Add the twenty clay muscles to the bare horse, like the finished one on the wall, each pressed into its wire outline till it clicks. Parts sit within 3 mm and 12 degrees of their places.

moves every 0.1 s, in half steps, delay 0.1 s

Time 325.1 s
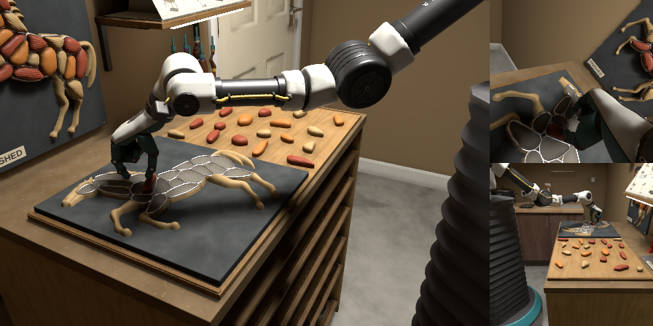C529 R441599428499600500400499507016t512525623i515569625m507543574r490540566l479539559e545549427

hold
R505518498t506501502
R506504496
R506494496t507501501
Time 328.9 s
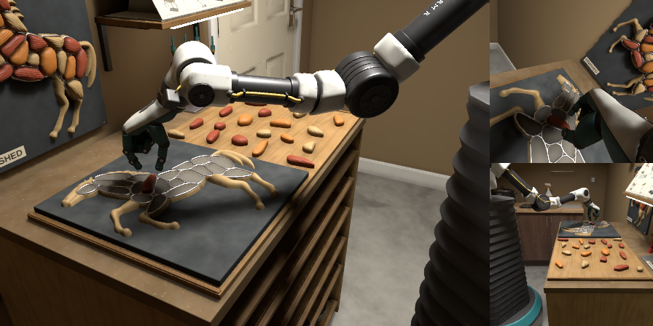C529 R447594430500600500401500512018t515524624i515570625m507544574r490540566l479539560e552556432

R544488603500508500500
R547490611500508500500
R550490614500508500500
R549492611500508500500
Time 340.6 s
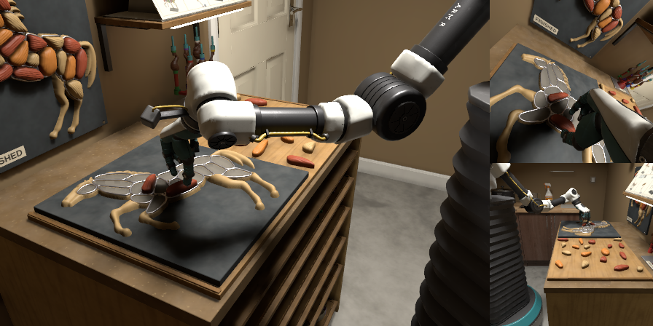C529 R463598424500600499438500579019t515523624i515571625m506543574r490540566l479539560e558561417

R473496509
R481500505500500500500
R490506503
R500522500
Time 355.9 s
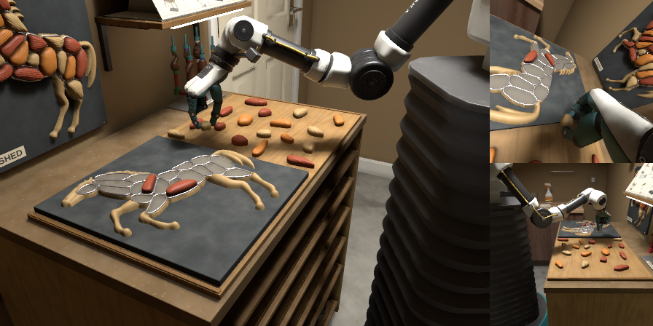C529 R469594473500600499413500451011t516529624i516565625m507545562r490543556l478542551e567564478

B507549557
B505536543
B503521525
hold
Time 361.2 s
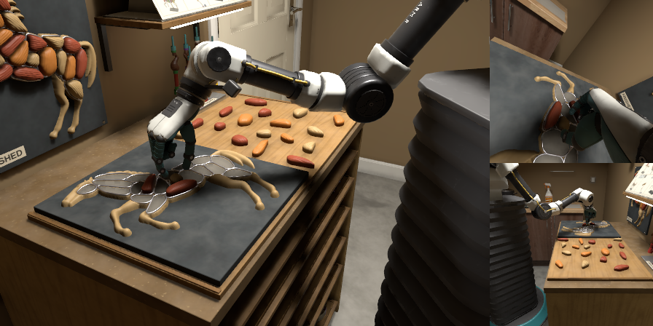C529 R460598431500600500421500438019t515523624i515571625m506543574r490540566l479539559e555564446

R478496479
R477496481
R486500486
R494502493
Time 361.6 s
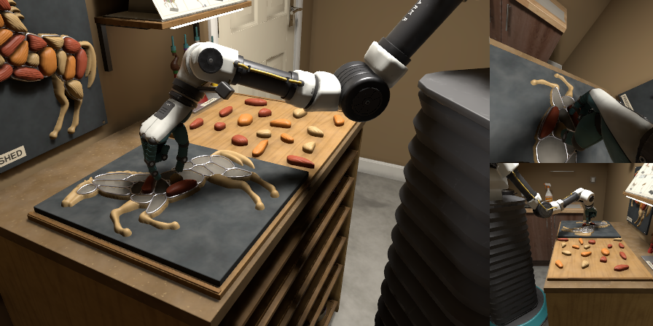C529 R456598428500600500421500438019t515523624i515571625m506543574r490540566l479539559e552562443

R501512498
R503516499
R503522499
R504532500
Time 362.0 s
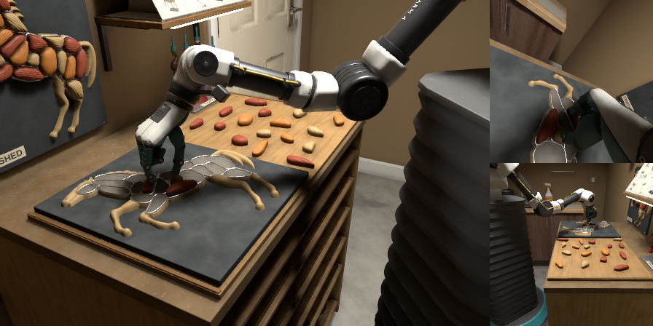C529 R455599427499600500421500438020t515522624i515571625m506543574r490540566l479539559e551562442

hold
R504528500
R503510499t500500502
R503498499
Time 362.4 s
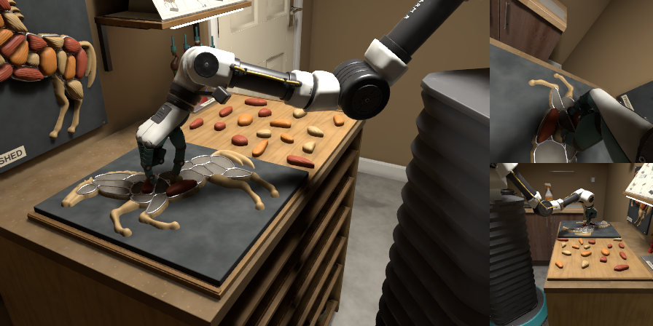C529 R455599427499600501421500438020t515523623i515571625m506543574r490540566l479539559e550561442

R503510499t500499502
R503528499
R505532498
R507534498t498501500
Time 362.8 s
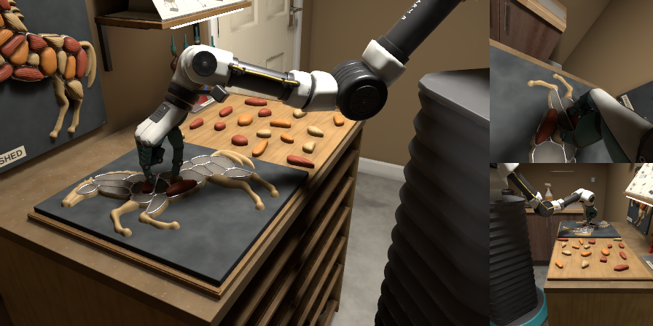C529 R454599427499600500421500438021t516521625i515571625m506543574r490540566l479539559e550562442

hold
R503528499t500502499
R503514499t500504499
R503500499t500505499
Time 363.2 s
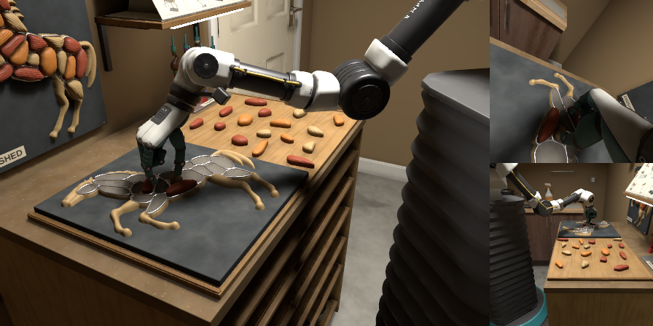C529 R455600427500600501421501439024t515519625i515571625m506543574r490540566l479539559e550561442

R503488499t500506500
R503480499
R511482504t500504500
R522488511499498502500t501500500
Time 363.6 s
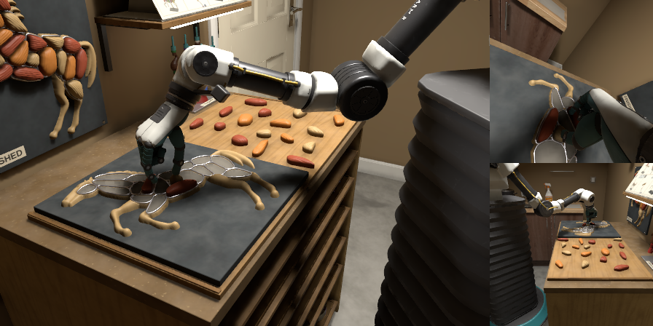C529 R455598427500600501421501438019t514524624i515571625m506543574r490540566l479539559e551562442

R528498515t501498500
R527504515t500498500
R517514511
R509520505
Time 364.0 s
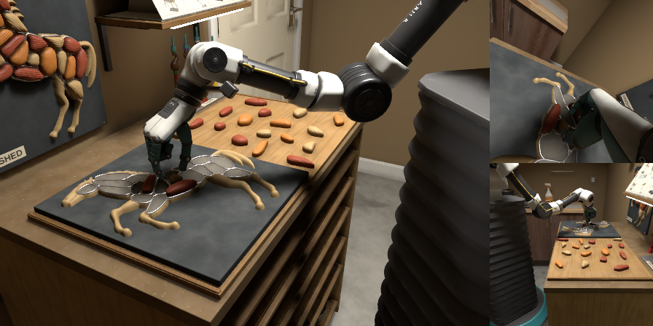C529 R459598430500600500422500438019t515523624i515571625m506543574r490540566l479539559e555564446

R504522501
R503518497
hold
hold
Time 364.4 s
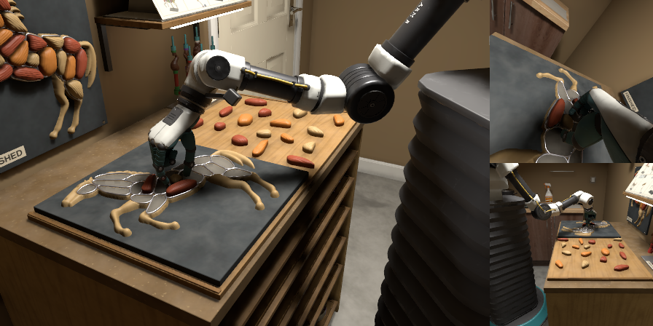C529 R460602431500600500422500438020t515523624i515571625m506543574r490540566l479539559e556565446

R503496499500500500500
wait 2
Rt500505500i500495500
hold
Rt500505500i500495500
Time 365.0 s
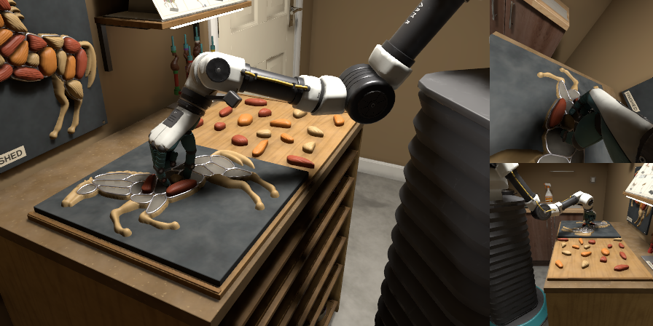C529 R460603431500600500422500438018t515524624i515571626m506543574r490540566l479539559e556565446

Rt500505500i500495500
Rt500503499i500495499m500500499
Rt501506498i501492498m501500497r500500497l500500498
R503494499t501506498l501500497
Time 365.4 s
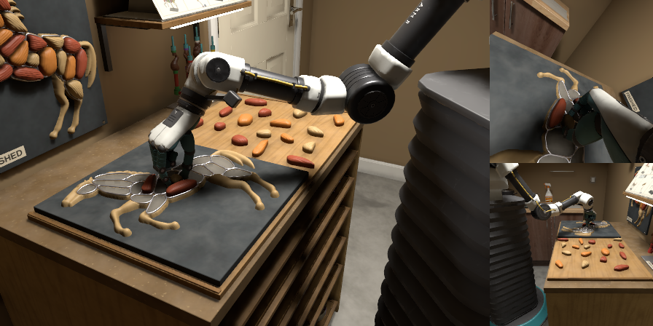C529 R460603431500600500422500438011t515529624i515566626m506543574r490540566l479539559e556565446

R503492499t501508498i501491497m500500497r500500497
R503486499m500500497r500500497l501501497
R503480499t501508498i501490497m500500497r500500497
R503468499t500508498m500500497r500500497l500500498
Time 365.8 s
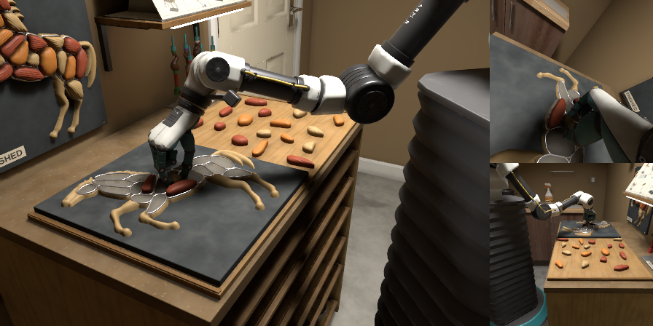C529 R460602431500600500422500438009t515530624i515565625m507543570r490540562l479540556e556565446

R503458499t500504499i501495499m500500497r500500497l500500498
R503458499m500500497r500501498
R501472498t500501500i500499500m500501498l500501499
Rt499494502i498507502m500500508r499500507l500499506
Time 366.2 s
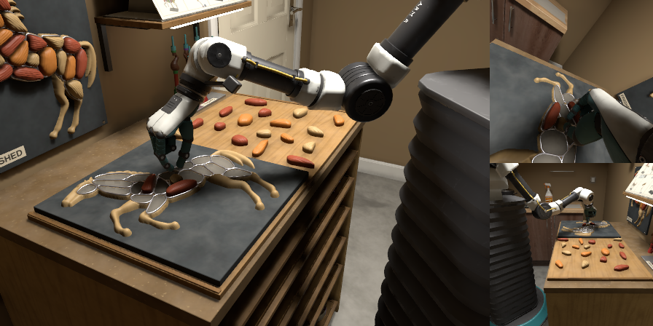C529 R460595431500600500422500438000t516536622i517558623m507543566r491540559l479540553e555564447

Rt500498501i499502501m500500508l500499506
Rt500496502i499505502m499500507l500499505
Rt500498501i500501501r500500502
hold
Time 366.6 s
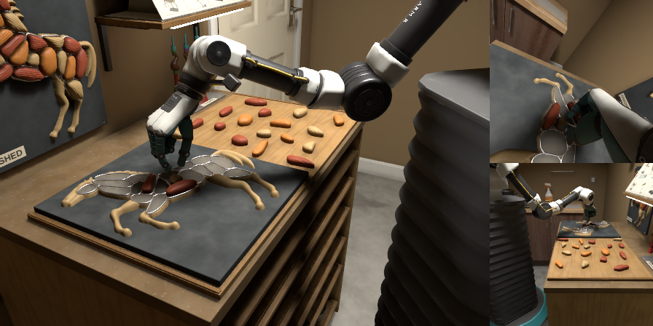C529 R460595431500600500422500438006t515532624i515563625m506543574r490540565l479539559e555564447

hold
R500492511502498501500t500497500i500502500
R497490529505496504500t500490500i499509500
R495488558508494507500t500491500
R492488583511492511500
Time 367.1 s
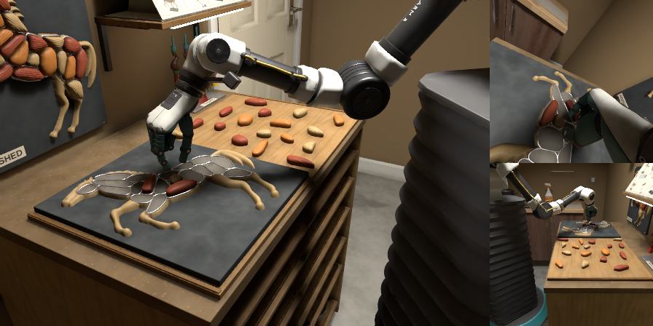C529 R459594434499600502423500436015t515526625i515568626m506543574r490540566l479539559e554564448

R490488603513488511500
R488490613515488512500
R488492615514488514500
R487494617516488515500
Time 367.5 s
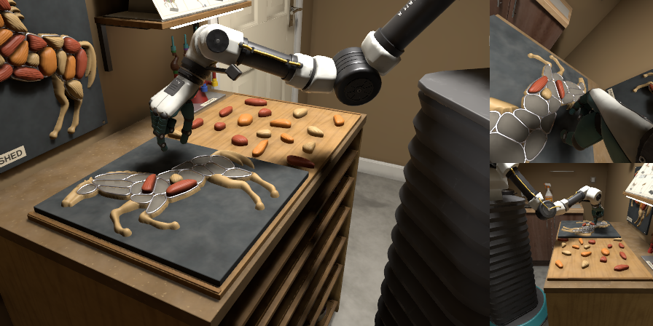C529 R456593454491599510427500431021t515522625i515572626m506543574r490540566l479539559e554561461

R487496617516486515500
R488498615514486514500
R488500609512488513500
R490506599510490513500
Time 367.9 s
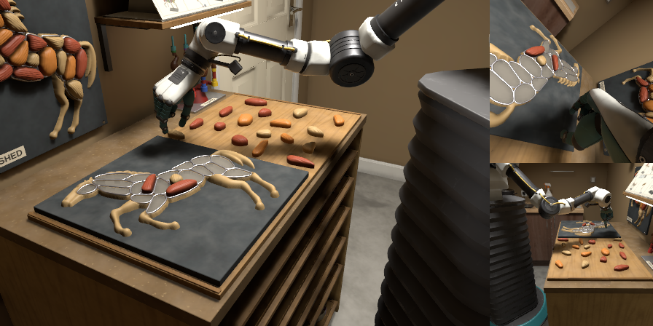C529 R453593477480597517434500425021t515522625i515572626m506543574r490540566l479539559e555555475

R491518589510490513500
R493530579510490513500
R496532567510492513500
R497528552507494509500
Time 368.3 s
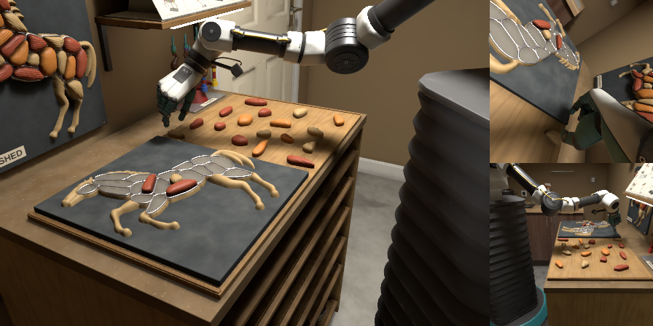C529 R451597494472593522439500421021t515522625i515572626m506543574r490540566l479539559e554549482

R498522533506496507500
R500516517
R502508505503500503500
hold
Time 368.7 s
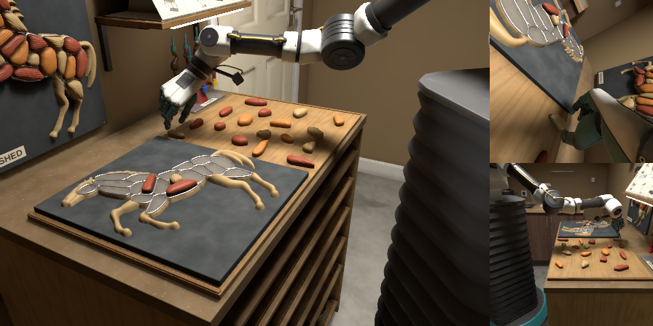C529 R450602501468592524441500419021t515522625i515572626m506543574r490540566l479539559e552547483

hold
hold
hold
R501504496
R500514496
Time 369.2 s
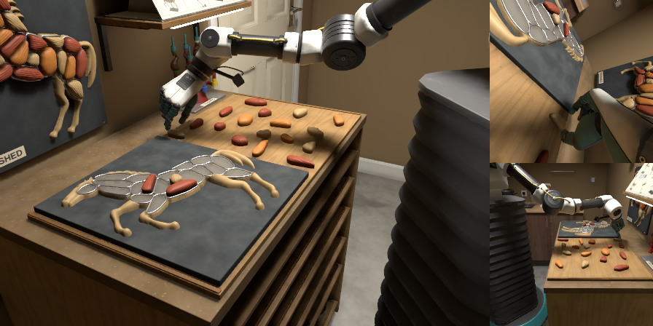C529 R450602501467591524441500419021t515522625i515572626m506543574r490540566l479539559e552547483

R500522496
R501524496
R503518497
R503512499
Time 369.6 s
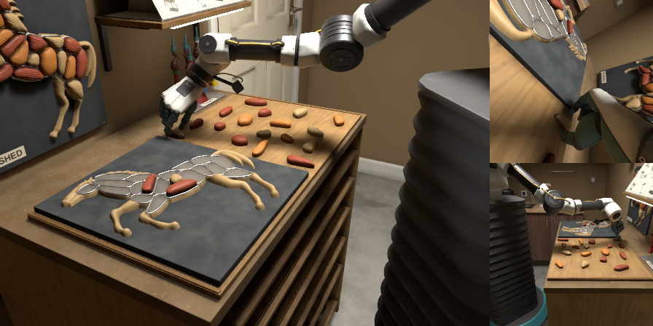C529 R449607500467591524441500419021t515522625i515572626m506543574r490540566l479539559e551547481

R503504499
hold
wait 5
R505494498
hold
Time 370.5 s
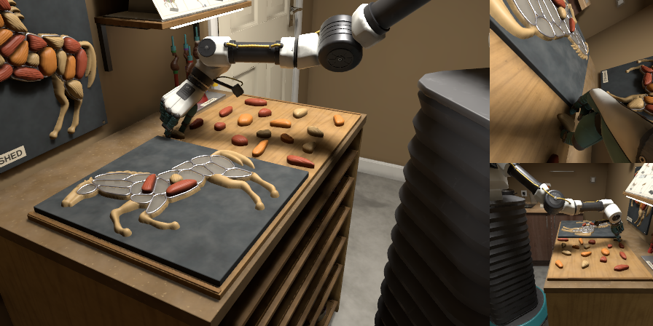C529 R449609500467591524441500419021t515522625i515572626m506543574r490540566l479539559e550547480

hold
R503496497
hold
Rt500506500i500493500
hold
Rt500506500i500493500
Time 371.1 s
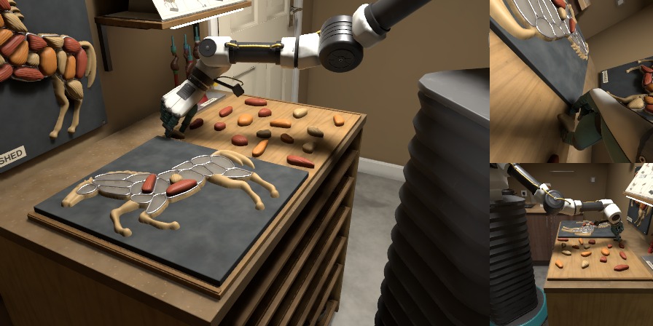C529 R449609500467591524441500419019t515523625i515571626m506543574r490540566l479539559e550548480

Rt500505500i500494500
Rt500505500
Rt500502499i501495499
Rt501506498i502491497m500500498r500501499l500501499
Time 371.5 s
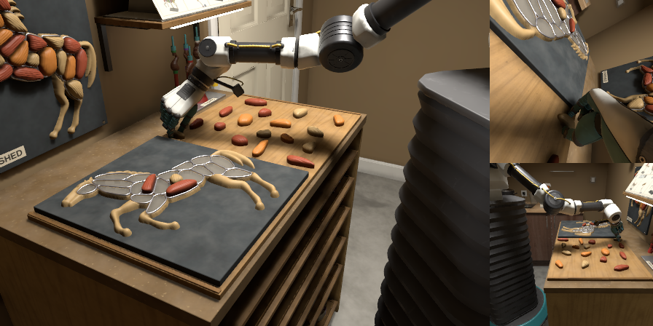C529 R449609500467591524441500419009t515529625i515564626m506543574r490540566l479539559e550548480

Rt501509497i502489496m500500497r500500497l501500497
R503490499t501511497l501501497
R503478499t501512497i501490497m500500497r500500497
R503464499m500500497r500500497l501500498
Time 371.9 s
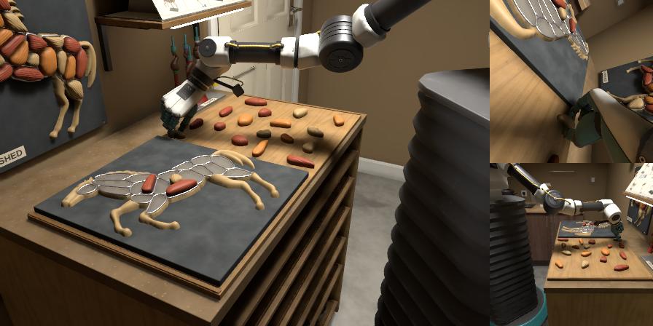C529 R449609500467591524441500419008t515529624i516561625m506543572r490540563l479539557e550548480

R503456497m500500497l500500498
R503458497m500500497r500500497l500500498
R503468497498500499500
R503480499m500500497r500501497l500501498
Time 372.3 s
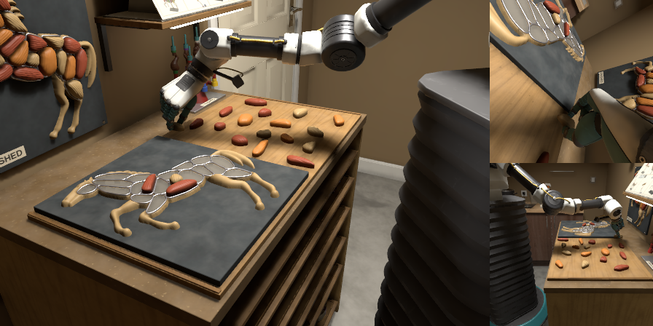C529 R449602500467591524441500419008t515530624i516562625m506544568r490540560l479540555e552548483

R503488499
Rm500500497l500501498
Rr500501499
hold
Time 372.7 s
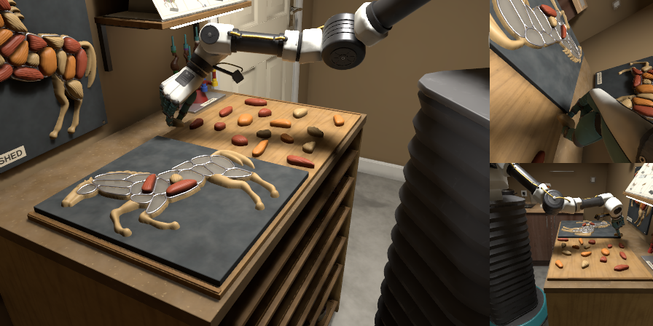C529 R449600500467592524441500419008t515530624i516562625m506544564r490541557l478541552e552547484

R503494497m500501499r500501499l500501499
R505482491
R510468480500502500500
R521460452502506501500r499501499
R532464422500508500500
